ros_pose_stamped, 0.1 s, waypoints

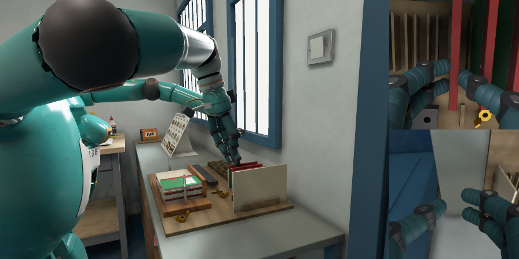R 494 -244 265, 26 0 -96, -4 100 -1, 15, tips 0 -17 145, 12 16 147, -12 16 147. L 655 75 107, 26 -3 -97, 5 -100 4, 3, tips 0 10 145, 12 -10 146, -12 -10 146. Base. Camera 285 -734 392, 24 96 -15, 97 -25 -4
right_pose: {position: {x: 0.4941, y: -0.2442, z: 0.2646}, orientation: {x: -0.022, y: 0.991, z: -0.004, w: 0.133}}
right_gripper: {position: 0.0153}
right_thumb: {thumb_x: 0.0000, thumb_y: -0.0167, thumb_z: 0.1454}
right_index: {index_x: 0.0115, index_y: 0.0156, index_z: 0.1466}
right_middle: {middle_x: -0.0115, middle_y: 0.0160, middle_z: 0.1468}
left_pose: {position: {x: 0.6550, y: 0.0753, z: 0.1072}, orientation: {x: 0.991, y: 0.025, z: 0.130, w: 0.018}}
left_gripper: {position: 0.0026}
left_thumb: {thumb_x: 0.0000, thumb_y: 0.0099, thumb_z: 0.1450}
left_index: {index_x: 0.0115, index_y: -0.0098, index_z: 0.1463}
left_middle: {middle_x: -0.0115, middle_y: -0.0098, middle_z: 0.1459}
base: {forward: 0.0000, left: 0.0000, turn_left: 0.000}

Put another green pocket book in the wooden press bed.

right_pose: {position: {x: 0.4938, y: -0.2443, z: 0.2645}, orientation: {x: -0.027, y: 0.991, z: -0.003, w: 0.130}}
right_gripper: {position: 0.0159}
right_thumb: {thumb_x: 0.0000, thumb_y: -0.0169, thumb_z: 0.1457}
right_index: {index_x: 0.0115, index_y: 0.0159, index_z: 0.1468}
right_middle: {middle_x: -0.0115, middle_y: 0.0163, middle_z: 0.1469}
left_pose: {position: {x: 0.6466, y: 0.0741, z: 0.1326}, orientation: {x: 0.991, y: 0.029, z: 0.130, w: 0.018}}
left_gripper: {position: 0.0000}
left_thumb: {thumb_x: 0.0000, thumb_y: -0.0185, thumb_z: 0.1276}
left_index: {index_x: 0.0115, index_y: 0.0131, index_z: 0.1344}
left_middle: {middle_x: -0.0115, middle_y: 0.0121, middle_z: 0.1350}
base: {forward: 0.0001, left: -0.0004, turn_left: 0.001}
